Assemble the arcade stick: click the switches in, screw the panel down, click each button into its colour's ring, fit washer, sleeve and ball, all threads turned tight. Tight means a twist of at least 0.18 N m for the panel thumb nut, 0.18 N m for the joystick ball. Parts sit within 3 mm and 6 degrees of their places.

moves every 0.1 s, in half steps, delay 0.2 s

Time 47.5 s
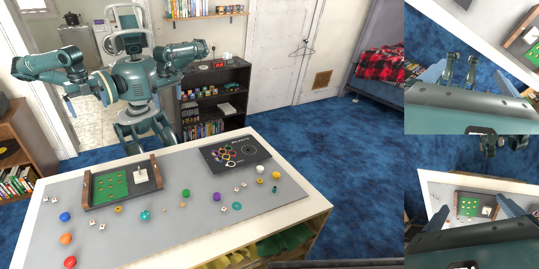C537 R389609436500600500574500567110e322574464 L463619470500600500426500433110e499577535

hold
R500494500 L500494500
R500480500e500482500 L500480500e500482500
R500464500e500464500 L500464500e500464500
R500452500e500454500 L500452500e500454500
R500454500e502454501 L500452500e500454500
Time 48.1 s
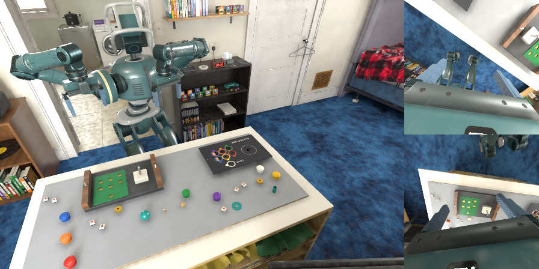C537 R389606436500600500574500567110e322572464 L463616470500600500426500433110e498575535

R500460500e500458500 L500460500e500456500
R500474500e498470499 L500474500e502468501
hold
L500500500
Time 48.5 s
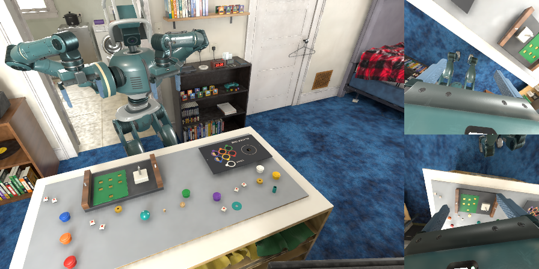C537 R389597436500600500574500567110e322563464 L463606470500600500426500433110e498566535

hold
hold
hold
B502501502
B509506508
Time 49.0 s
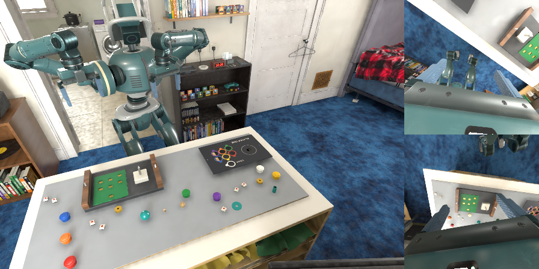C537 R389597436500600500574500567110e322561464 L463606470500600500426500433110e498564535

B521513517
B533520526
B542526533
B548530539
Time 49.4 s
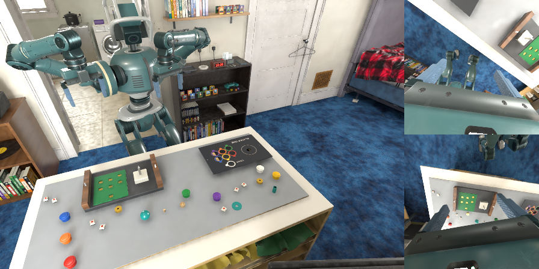C537 R395596435500600500573500569110e328561461 L469606470501600500427500431110e503564536

B553533543
B555535545
B554535544
B550532541
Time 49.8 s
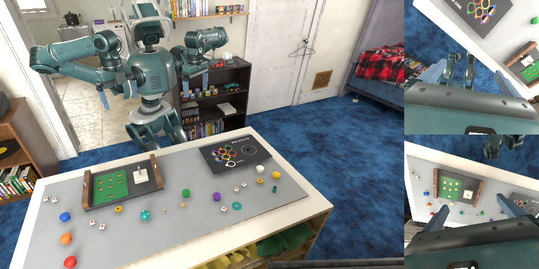C537 R431596428500600500565500576110e361561447 L500606472500600500435500424110e527564541

B543527536
B535522529
B525515521
B514508512
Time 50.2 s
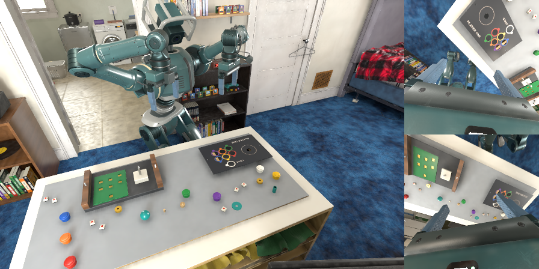C537 R471596426500600500555500583110e399561437 L535606478500600500445500416110e552564550

hold
hold
hold
hold
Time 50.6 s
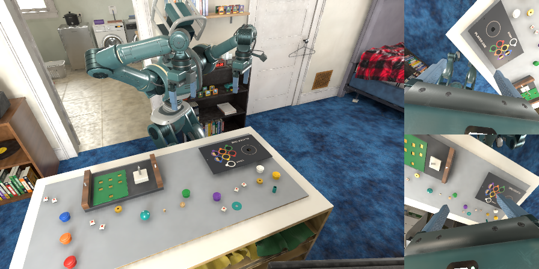C537 R485596427499600500552501586110e412561434 L547606481500600500449500414110e561564553

hold
hold
hold
E498500
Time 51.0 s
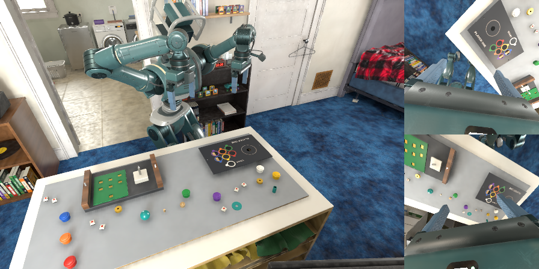C537 R484596427500600500552500586110e412561434 L545606481500600500448500414110e560564553

E481504
E452510
E421516
E404520
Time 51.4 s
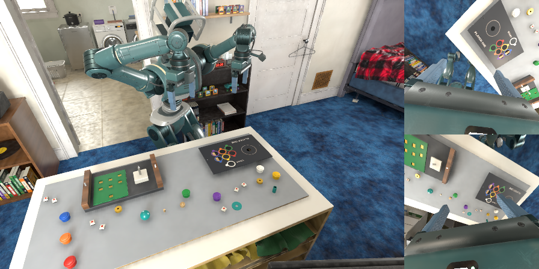C537 R484596427500600500552500586110e412561434 L545606481500600500448500414110e560564553

E407519
E433514
hold
hold
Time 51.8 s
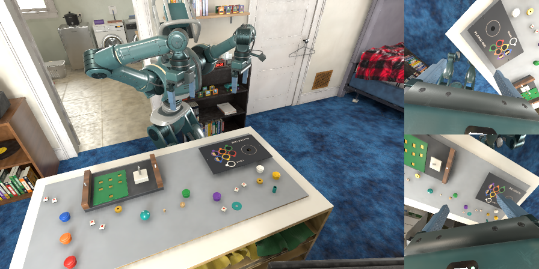C537 R484596427500600500552500586110e412561434 L545606481500600500448500414110e560564553

hold
hold
hold
hold
hold
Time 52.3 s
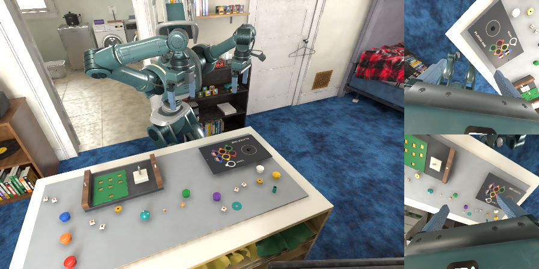C537 R484596427500600500552500586110e412561434 L545606481500600500448500414110e560564553

R500500498
R497502493500506498500
R495504485503512494500
R492506474505520493500
R488508465508528491500
R485514457510536488500e475534493
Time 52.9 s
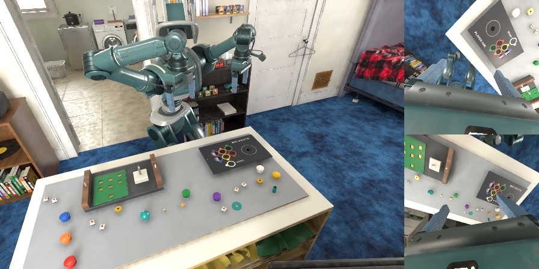C537 R483597425502600500555499583110e411563434 L545606481500600500448500414110e560564553

R484520450513542486500
R484528444515546486500
R484538440519550487500
R489550439523552488500
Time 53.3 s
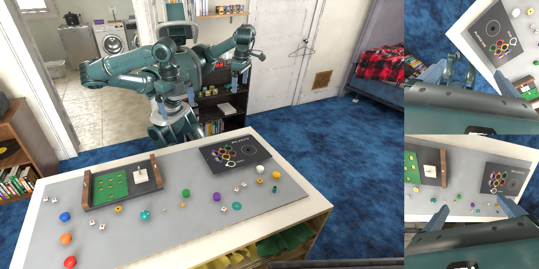C537 R480600415512599507576486564110e406570432 L545606481500600500448500414110e560564553

R494562440526554490500
R504572444528556493500e500576478
R515582450529554497500e510580475
R528590456533552500500e523578472
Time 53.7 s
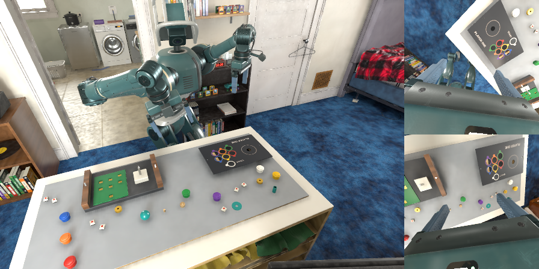C537 R478612403525595517592471527110e403585427 L545606481500600500448500414110e560564553

R543594465534548504500
R557596478531544510500e552576469
R571594488528540515500e562566472
R584586499523538518500e576552473
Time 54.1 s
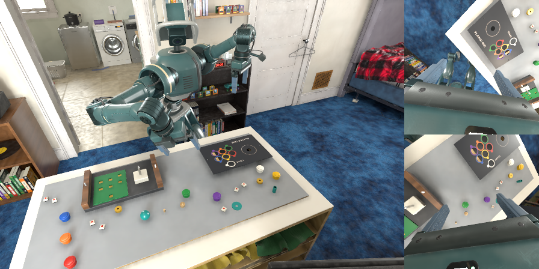C537 R484628395532590528595469489110e408602422 L545606481500600500448500414110e560564553

R590578506518534522500e586542475
R595570513514530525500e593528478
R594558517508526526500e595514482
R592546519501524527500e594504488
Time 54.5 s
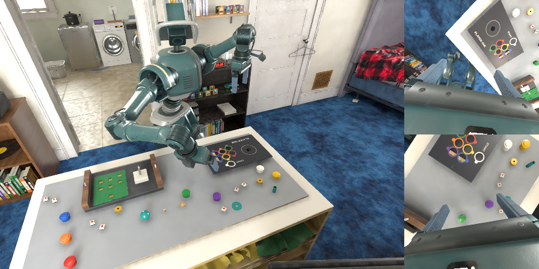C537 R503649395528589536590489457110e423614416 L545606481500600500448500414110e560564553

R589534516493524527500e595494493
R583522513487522526500e590482498
R574510509484520523500e583478503
R564502505480520519500e572472505
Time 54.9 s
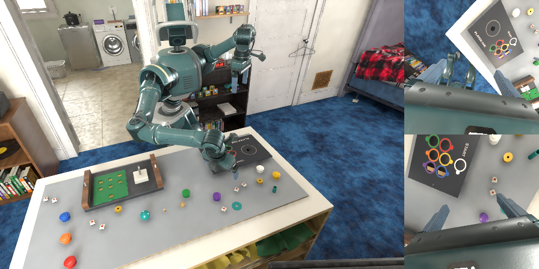C537 R523657398516594531581506442110e444616413 L545606481500600500448500414110e560564553

R557494502479518517500e566468508
R549488497477516512500e557464508
R541486495478514510500e547472510
R534484494480512509500e539476511
